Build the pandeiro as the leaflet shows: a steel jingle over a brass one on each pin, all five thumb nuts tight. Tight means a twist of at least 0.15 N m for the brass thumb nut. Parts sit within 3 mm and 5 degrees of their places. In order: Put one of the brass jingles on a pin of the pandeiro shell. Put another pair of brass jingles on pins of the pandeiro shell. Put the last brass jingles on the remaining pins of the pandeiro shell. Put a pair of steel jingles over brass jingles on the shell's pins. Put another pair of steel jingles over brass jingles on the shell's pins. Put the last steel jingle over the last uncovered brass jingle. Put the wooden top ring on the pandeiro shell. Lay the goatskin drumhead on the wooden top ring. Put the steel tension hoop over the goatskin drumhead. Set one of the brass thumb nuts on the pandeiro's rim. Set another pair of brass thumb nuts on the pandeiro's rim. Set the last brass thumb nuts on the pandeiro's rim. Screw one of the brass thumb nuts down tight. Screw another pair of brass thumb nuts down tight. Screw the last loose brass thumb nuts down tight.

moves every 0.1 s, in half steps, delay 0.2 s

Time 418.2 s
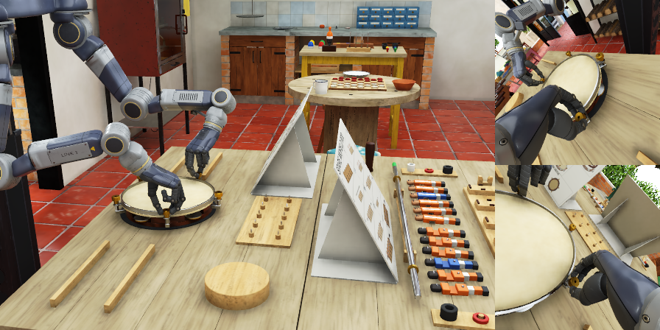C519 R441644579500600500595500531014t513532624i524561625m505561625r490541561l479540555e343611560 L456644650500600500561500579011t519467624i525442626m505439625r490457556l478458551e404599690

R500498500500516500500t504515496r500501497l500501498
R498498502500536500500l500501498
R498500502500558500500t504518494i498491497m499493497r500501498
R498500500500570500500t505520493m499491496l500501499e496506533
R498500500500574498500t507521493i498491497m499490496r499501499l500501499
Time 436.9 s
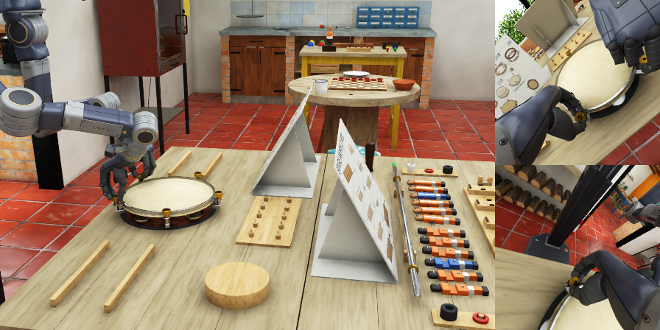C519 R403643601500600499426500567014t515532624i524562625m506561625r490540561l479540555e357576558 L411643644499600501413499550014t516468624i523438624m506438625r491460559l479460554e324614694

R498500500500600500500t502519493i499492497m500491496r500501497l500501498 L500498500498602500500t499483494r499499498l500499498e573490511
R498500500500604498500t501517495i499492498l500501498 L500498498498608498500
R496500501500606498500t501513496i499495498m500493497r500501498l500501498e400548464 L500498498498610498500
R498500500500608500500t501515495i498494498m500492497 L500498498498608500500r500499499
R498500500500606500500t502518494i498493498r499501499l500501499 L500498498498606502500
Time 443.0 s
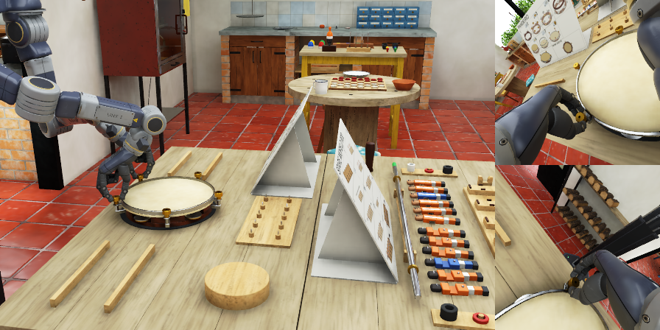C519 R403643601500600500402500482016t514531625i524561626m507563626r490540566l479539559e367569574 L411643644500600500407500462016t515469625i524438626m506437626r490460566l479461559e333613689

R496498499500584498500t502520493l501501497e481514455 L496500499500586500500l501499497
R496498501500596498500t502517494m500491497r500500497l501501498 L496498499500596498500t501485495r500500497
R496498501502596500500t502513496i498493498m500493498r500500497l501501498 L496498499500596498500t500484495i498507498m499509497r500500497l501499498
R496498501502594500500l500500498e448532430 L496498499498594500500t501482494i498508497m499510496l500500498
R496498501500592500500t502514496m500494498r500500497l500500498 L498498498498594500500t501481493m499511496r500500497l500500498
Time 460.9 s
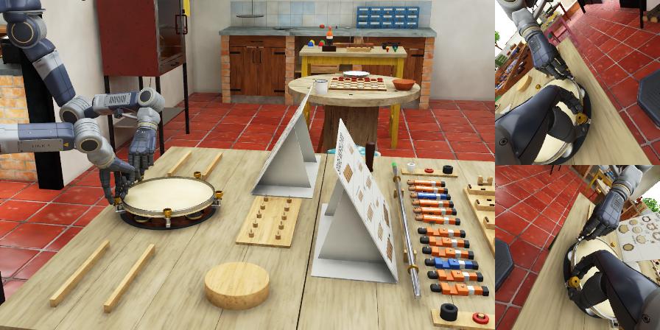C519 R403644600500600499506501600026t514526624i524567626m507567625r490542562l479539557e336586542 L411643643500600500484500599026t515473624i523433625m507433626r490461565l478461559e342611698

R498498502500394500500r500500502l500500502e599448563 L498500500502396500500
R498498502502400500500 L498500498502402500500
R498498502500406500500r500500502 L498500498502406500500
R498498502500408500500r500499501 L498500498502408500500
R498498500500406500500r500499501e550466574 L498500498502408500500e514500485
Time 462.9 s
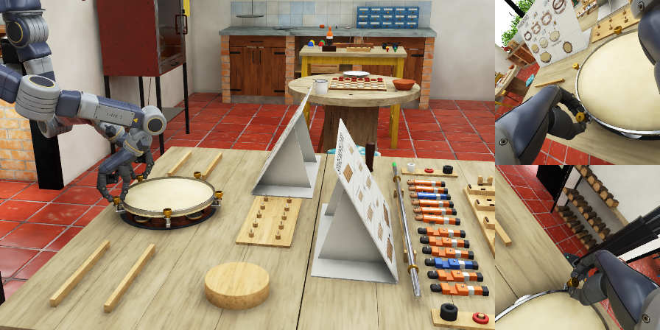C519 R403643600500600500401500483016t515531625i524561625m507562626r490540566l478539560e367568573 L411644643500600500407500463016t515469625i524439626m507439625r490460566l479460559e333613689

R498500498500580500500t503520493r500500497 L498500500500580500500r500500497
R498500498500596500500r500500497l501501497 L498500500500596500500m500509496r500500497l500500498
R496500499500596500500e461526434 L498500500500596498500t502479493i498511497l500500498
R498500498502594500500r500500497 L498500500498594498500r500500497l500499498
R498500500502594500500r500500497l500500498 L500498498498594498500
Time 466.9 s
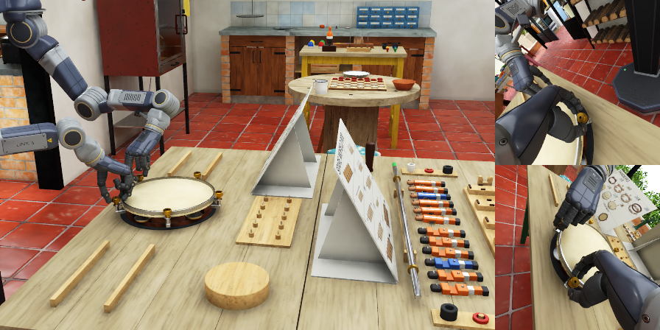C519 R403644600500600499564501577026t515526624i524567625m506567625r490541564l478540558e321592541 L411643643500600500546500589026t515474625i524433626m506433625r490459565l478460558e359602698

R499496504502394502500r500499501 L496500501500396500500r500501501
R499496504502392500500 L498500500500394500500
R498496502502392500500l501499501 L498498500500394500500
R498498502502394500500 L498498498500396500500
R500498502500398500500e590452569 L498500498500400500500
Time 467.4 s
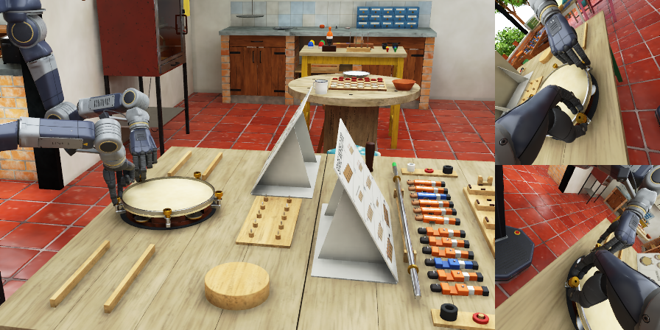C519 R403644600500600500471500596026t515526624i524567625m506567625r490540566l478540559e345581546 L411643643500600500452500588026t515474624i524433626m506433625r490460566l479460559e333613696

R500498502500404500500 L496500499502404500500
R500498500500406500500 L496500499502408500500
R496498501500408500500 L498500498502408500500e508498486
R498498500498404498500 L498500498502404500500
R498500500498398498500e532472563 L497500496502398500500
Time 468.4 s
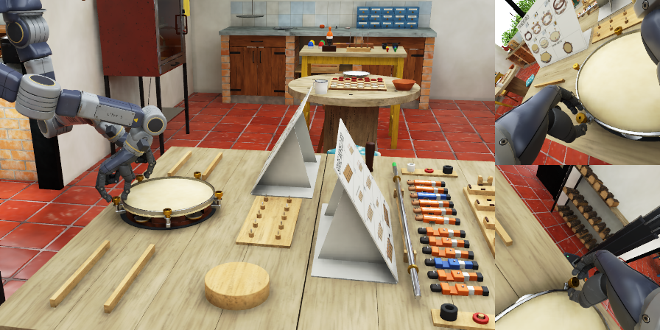C519 R403643600500600500402500481026t515526624i524567625m506567625r490540566l479539560e368567573 L411643643500600500408500460026t515474624i524433626m506433625r490460566l479460559e334613689

R496500501t500505500i500493500m500492500 Lt500495500i500506500m500508500
R498502500i500490500m500490500 L500500500m500510500
Rt500505500m500495500 Lt500495500i500507500m500505500
R498500500500502500500t500505500i500498500m500500499 L498500498500502500500t500499499i500502499
R498500500500510500500t501507498i499499499m500495498 L498500498500510500500t501491497i499504498m500503498r500500499
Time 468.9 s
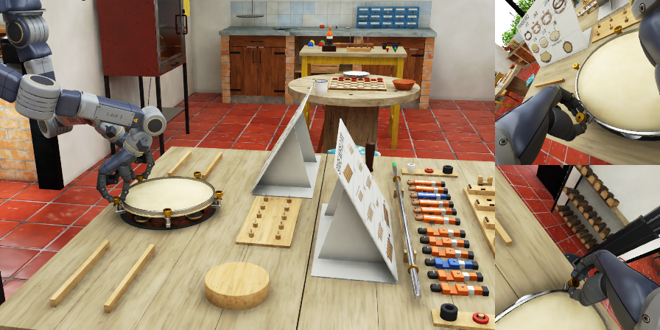C519 R403644600500600500402500481017t515530625i524560626m506562626r490540566l479539560e368567574 L411643643500600500408500461017t515471625i524438626m506439626r490460566l479460559e334613689

R498500500500524500500t501514496i499495498m499491497r500500497l500500498 L498500500500522500500t502485495i498507497m500507496r500500497l500500497
R498500500500558500500m499491497l501500497 L498500500500554500500m500507497
R498500500500590500500t501513496i499494498r500500497 L498500500500584500500r500500497
R498500498500602500500t501513496i498494498m500491496r500500497l501501497e468522437 L498498498498596500500t500486496i499507498r500500497l501499498
R498500498500602498500t501515495i498493498m500490496r500500497 L498498498498594498500t500484495i499508498m500508497l501499498
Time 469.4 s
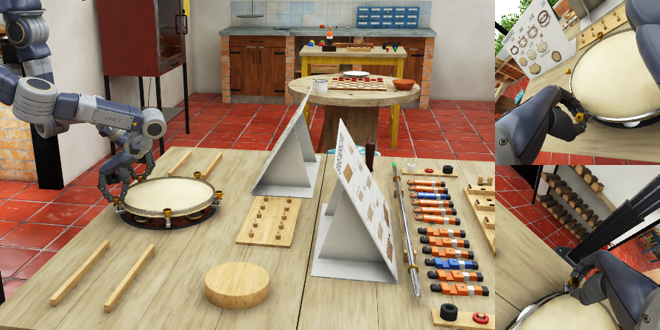C519 R403644600500600500403500522014t515532624i524560625m506562626r490540563l479539557e365570568 L411644643499600500400499499015t516469624i523439625m506439625r490460563l479460556e327614692

R498500500500600498500t502516495r500500497l500500498 L498498498500594498500t500482494i499509497m500509496r500500497l501499498
R498500500500600500500t502518494i499491497m500489496r500500497l500500498e429536426 L498498498500594498500r500499497l500500498
R500500498500602500500l500500498 L500500498500596500500l500500498
R498500498500606500500r500501497l500501498 L500498498500600500500t501481494r500499497l500500498
R498500498500610500500i498492497m499489495l500501498e399546450 L498498500498602500500
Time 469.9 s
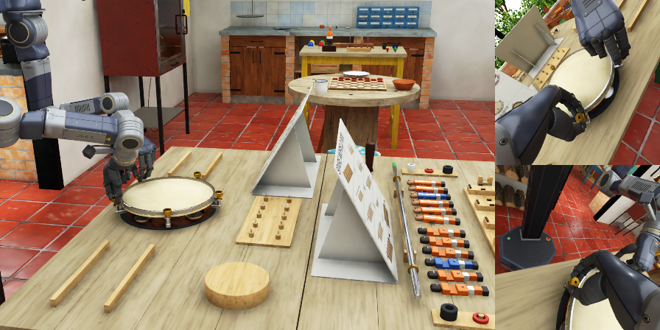C519 R403644600500600499462501592014t515532624i524560625m507562626r490540559l479540553e348579548 L411644643499600501435499576014t516469624i524440625m506440625r490459559l479459553e328614694

R498500498500610500500 L498498500498604500500
R498500498500606500500 L500498498498600500500t500481494r500499499l500499499
R498500500500602498500r499501499l500501499e424536494 L498498498500594500500
R498500500500598498500 L498498498500592500500
R500500500500596500500 L498498498500590500500t497481494m500507497r500499499
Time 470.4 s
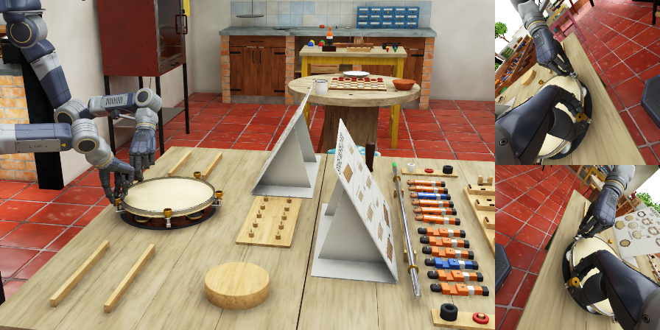C519 R403644600500600500557501582013t514532624i524560625m506561625r490541557l479541551e323591540 L411644643500600500522500598014t518468624i524440625m506440625r490458557l478458551e351607695

R500500500500596500500r500502499 L498498498500590500500
R500498500500598500500 L498498498500592500500
R502498498498600500500t507518494 L498498500500592500500
R499500496498582500500 L498498500502576500500t495482493r499499500
R499500496498556498500t510519493 L496500501502554500500
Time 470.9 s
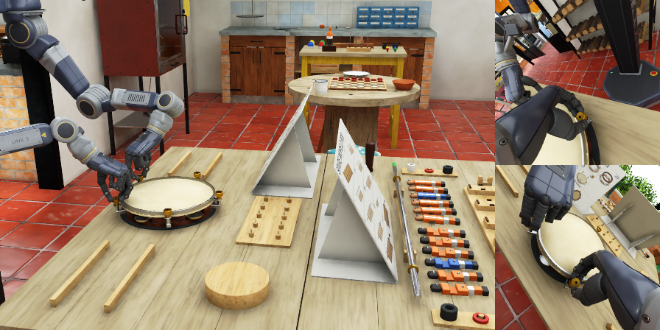C519 R403644600500600501600500506012t510532624i524558624m506561625r490543556l478542551e311607558 L412644643500600499588500548013t519467624i524438625m506440625r490458556l478458551e371594689

R499502494498530500500 L496500501502530500500t492484494i498511497
Rt513519493i498495498
R497500494 L496500503
R497500494496502501500
Lt490483493
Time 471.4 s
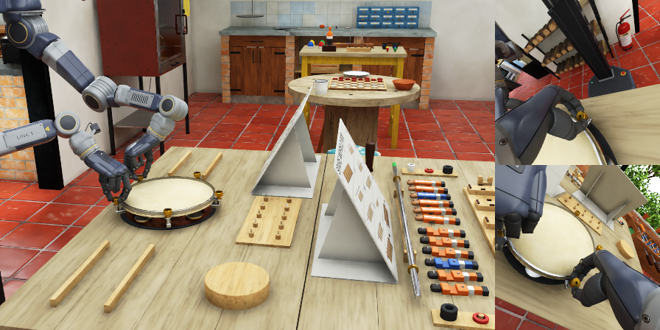C519 R403644600501600501598500480012t509532623i524558624m506561625r490543556l478542551e311609565 L412644643500600500597500525013t520467624i524438626m506441624r490457556l478458551e375589686

Rt513519494i498494498
L496500503500502500500
R499500494498510502500 L496500503500510500500
R499500496498522502500t514519493 L496500503502522500500t490483494
R499500496498528500500 L496500503502528500500
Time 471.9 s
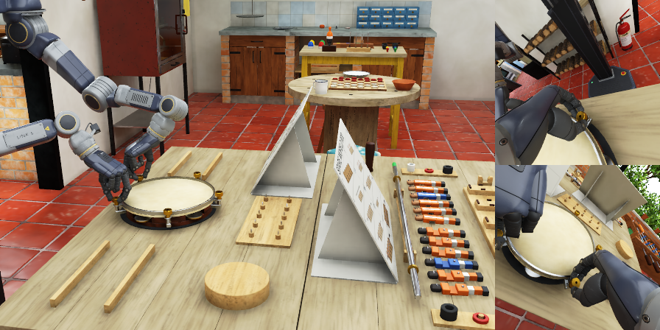C519 R403644600501600500597500478013t511532623i524558624m506561625r490543556l478542551e311609565 L411644643500600499598500522013t518468624i524438626m506441624r490457556l478458551e375589686

R497500494500530500500 L496500503502528500500
R497500494500522502500 L496500503502520500500
R499500494498510502500
hold
hold
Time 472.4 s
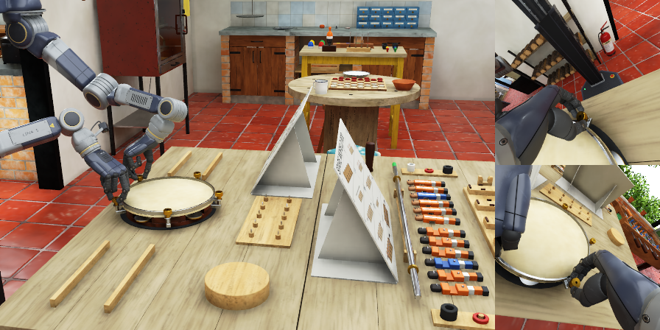C519 R403644601501600501592500460013t511532623i524558624m506562625r490543556l478542551e314610567 L411644643500600499600500504014t517468624i524438626m506441624r490457556l478458551e377586683

R499500494498514500500 L499500504502512500500t497483494i499512496m500506498
R499500494498526502500 L499500504500524500500t503485495i498513496m500506498
R499500496498530502500i497493497m499488495 L499500504500528500500t504485495
R497500494498528502500 L501500506502526500500t511484495m500507497
R497502494496518503500t506517494 L501498506502516498500
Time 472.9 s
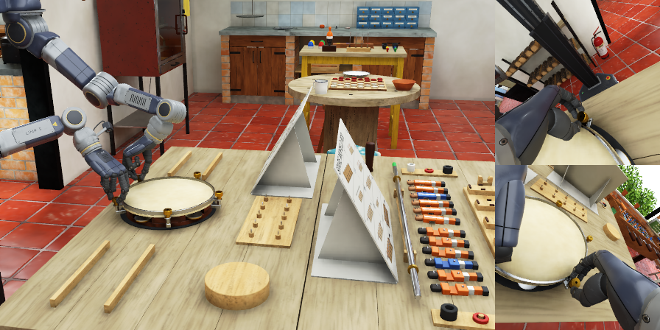C519 R403644601501600501585500448012t518533623i524558624m506562626r490543556l478542551e317609568 L411644642499600499599501490005t505462621i524439626m506445624r490457556l478458551e378585680

R495502493496508503500t499514496 L501498506502506498500
R493500493t491511497i500495499
hold
R498498500500500500500 L496498501500500500500
hold
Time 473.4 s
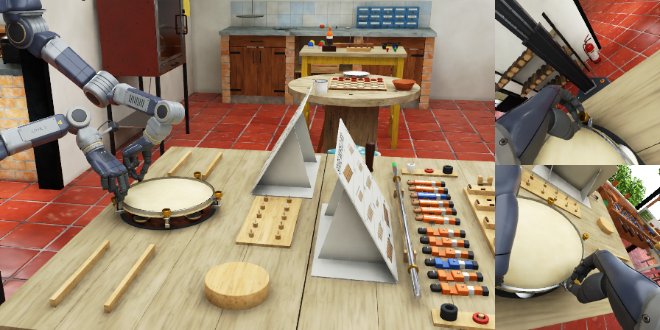C519 R404644601501600501581500442003t526539622i523555624m505559625r490543556l478542551e319609569 L411644642499600499598501482004t507461622i524439626m506447623r490457556l478458551e378584679

Rt493512496
Lt508485495i497514496m500502500
R498498500500500500500 L496498501500500500500
hold
Rt495514495i499497499m501488495
Lm500503498
Rt496513495i499496499m500489496 Lt507485495i498512496
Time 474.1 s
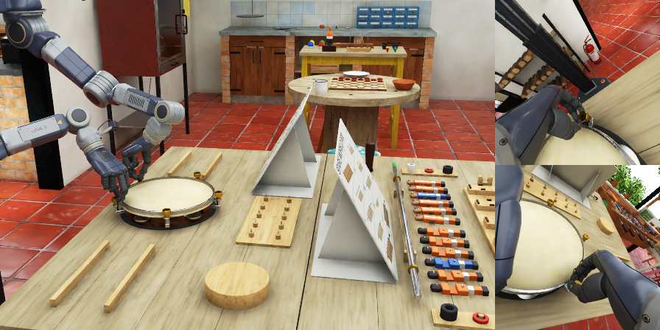C519 R404644601502600502581499442002t523539623i523553623m505559625r490543556l478542551e319609569 L411644642498600499598502482003t509462622i524439626m506449623r490457556l478458551e378584679

R495500497498500502500t498506498i500498500m499494498 L499500504t503493498i499506498m500501499
R492502491497502505500t500499500i501500500m499500500 L501500508501498496500t500501500i499500500m500499500
R490504490t500498500i500502500m500502500 L504500509t500502500i500498500m500498501
Rt498497500i500503500m500503500 Lt501503500i500498500m500497501
R493502493498500502500t497497500i500503499m500504499 Lt501504500i500497499m500496500
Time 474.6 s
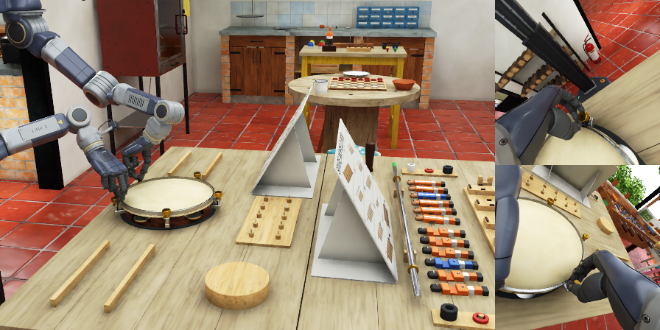C519 R404644601501600501581500441005t526537623i524555624m505560626r490543556l478542551e319609569 L411644642500600499598500483006t507463622i524437627m506448623r490457556l478458551e378584679

R495502497t493490501i500510500m500508499r500498502l500499502 Lt503510501i499493499m500486501r500501502l500501502
R495488495t488477501i500520500m500516499r500499504l500499503 L500486510t506520501i500485498m500479501r500502504l501502503e508492511
R493464493t486472500i500523501m501516500r500497505l501497504 L498464513t505519502i499483499m500471502r500502507l501502505e522478532
R483450477t487477499i500514501r500499506l501499505 L495448529t504513501i500490500m500477501l500501503e533464567
R473448452t496494500 L492448558m500491501e534458593
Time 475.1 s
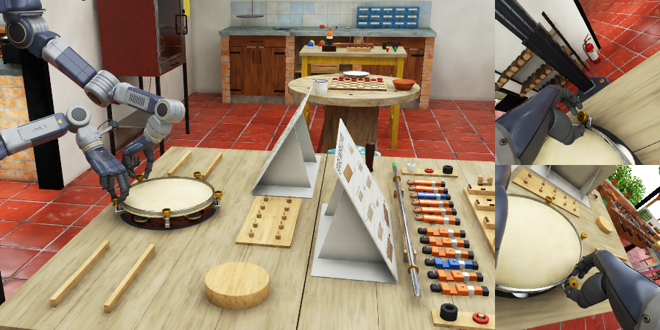C519 R403640599500600500581500441043t518517624i524575625m505576625r490541559l478540554e320609569 L412640644500600500599500483042t513481624i524423625m506427624r490459560l479460554e380582683

R466442435t501503501r500500504l500499503 L491442575i500501500m500501501r500500502l500500502e528450605
R463430432t503506501l500500502 L490430579t501501500r500500502e523436602
R466426435r500500502l500500502 L491426575t501500500e517428590
R468428439 L492428569r500500502l501500502e510426577
R472440450t500501500r500500501 L492438558e507434560
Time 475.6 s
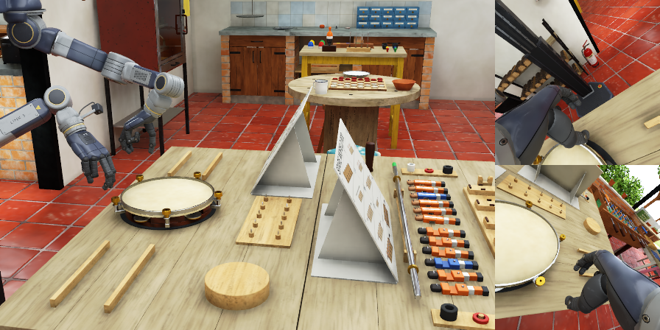C519 R395623583500600500581500441053t515512624i524580625m506580625r490540565l479539559e312609566 L410624662501600500598499483052t515487624i523420625m506419625r490459565l478461558e387568710

R479454461 L494452544e502450542
R487472476 L497472525e502470520
L498488511
R498498498
L498498500
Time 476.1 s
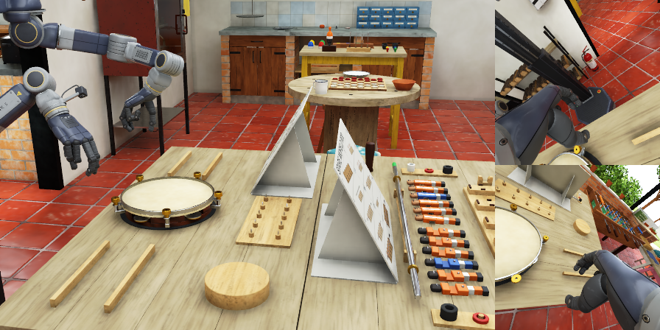C519 R391613574500600500581500441052t515513624i524580625m506580625r490540566l479539559e312608562 L409613672500600500599500483052t515487624i523420625m506420625r490459566l479461559e387557721

hold
hold
hold
L498498500
hold
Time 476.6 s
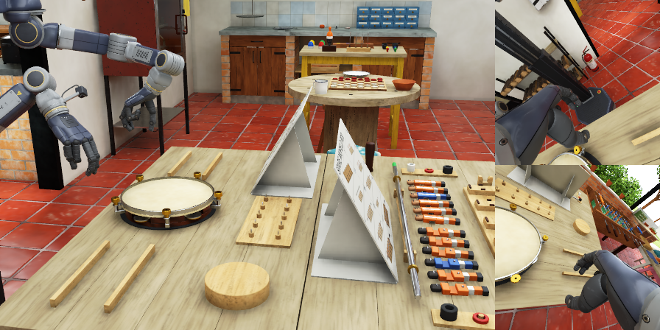C519 R391613574500600500581500441052t515513624i524580625m506580625r490540566l479539559e312608562 L409613672500600500599500483052t515487624i523420625m506420625r490459566l479461559e387557721

hold
L498498500
hold
hold
hold
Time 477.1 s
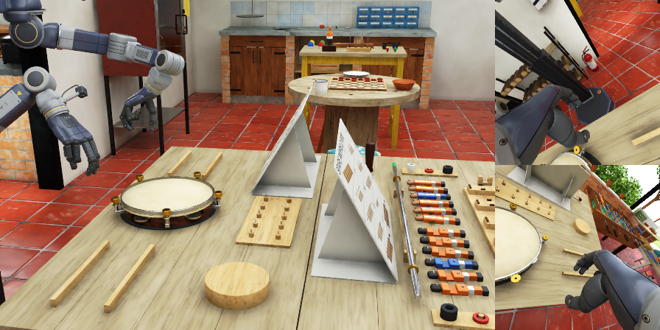C519 R391613574500600500581500441052t515513624i524580625m506580625r490540566l479539559e312608562 L409613672500600500599500483052t515487624i523420625m506420625r490459566l479461559e387557721

done
